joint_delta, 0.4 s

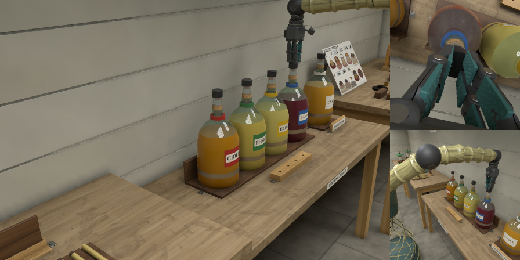R joints 132 37 35 65 -49 -83 4, 888 -467 407, 0 1 -100, -9 100 1, 16. Torso joints 563. Base. Camera -131 1107 770, 69 -63 -36, -68 -73 -3

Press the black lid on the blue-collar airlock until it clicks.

R494501497503500509500500 B500500500
